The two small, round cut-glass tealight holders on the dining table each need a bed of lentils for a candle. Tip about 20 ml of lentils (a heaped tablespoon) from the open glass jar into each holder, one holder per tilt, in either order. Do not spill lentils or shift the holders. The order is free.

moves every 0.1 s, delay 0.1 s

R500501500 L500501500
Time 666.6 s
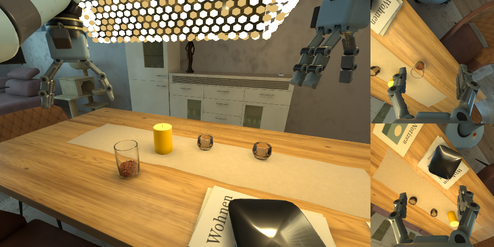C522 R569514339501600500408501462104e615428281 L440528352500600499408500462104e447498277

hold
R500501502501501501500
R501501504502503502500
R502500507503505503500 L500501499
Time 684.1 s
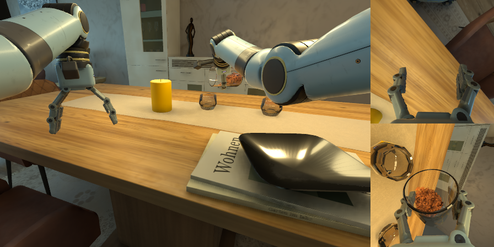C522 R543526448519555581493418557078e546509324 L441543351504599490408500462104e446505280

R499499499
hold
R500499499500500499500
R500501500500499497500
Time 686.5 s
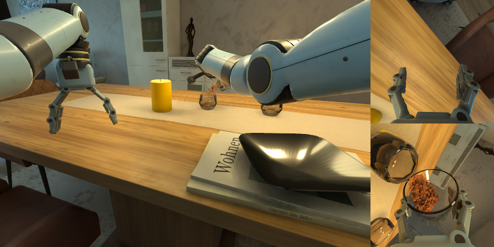C522 R540528449534539585466420550078e540509322 L441543351504599490408500462104e446505280

R499498499500500498500
R499498499501500498500
R500499500501500498500
R500500500
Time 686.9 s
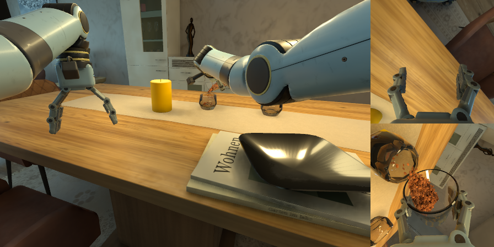C522 R540527449535538586464421550078e539509322 L441543351504599490408500462104e446505280

R499499500500500499500
hold
R500499499501500499500
R500500499
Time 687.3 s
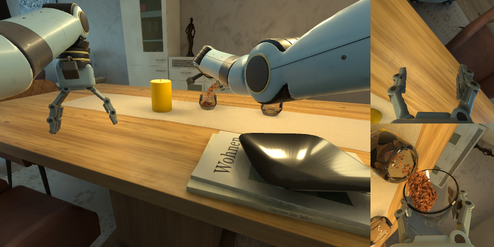C522 R540527449535538586464421550078e539509322 L441543351504599490408500462104e446505280

hold
hold
hold
hold
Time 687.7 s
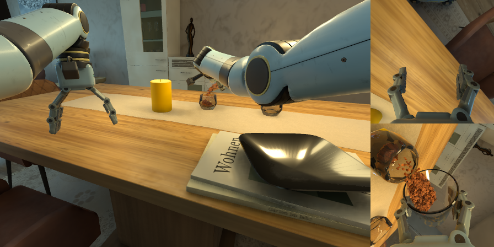C522 R540527449535537586463421549078e539509322 L441543351504599490408500462104e446505280

hold
R501500500499500502500
R502501500499500504500
R504502501498500506500
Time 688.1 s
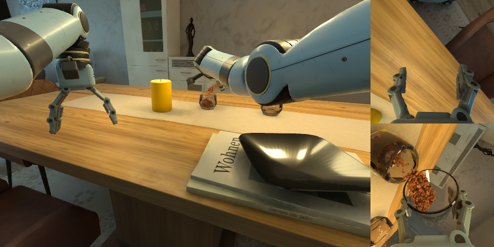C522 R540528449535539585465421550078e539509322 L441543351504599490408500462104e446505280

R504503501498500508500
R504503501498500510500
R503504500497500510500
R503503500498500508500
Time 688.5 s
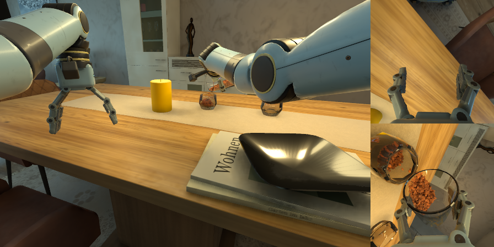C522 R542529449529545584475419553078e541508323 L441543351504599490408500462104e446505280

R503501500499500505500
R501501500500500503500
R500500500500500501500
hold
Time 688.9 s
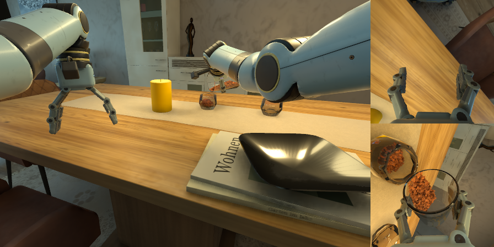C522 R543530449526549583481418554078e543508323 L441543351504599490408500462104e446505280

hold
hold
hold
R501501500499500502500
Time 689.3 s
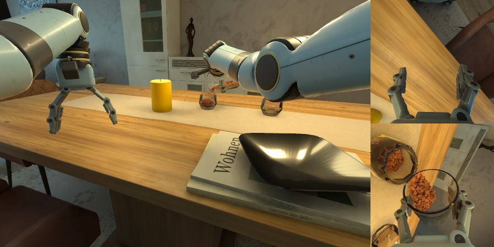C522 R543530449526549583481418554078e543508323 L441543351504599490408500462104e446505280

R502502500499500504500
R504502501498500508500
R505501500497500512500
R509497500496501515500
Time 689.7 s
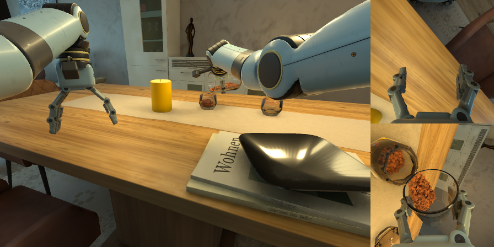C522 R544531450521553582488418556078e544507324 L441543351504599490408500462104e446505280

R513495498496502517500
R516491497496502518500
R517490495496502519500
R517489494496502519500
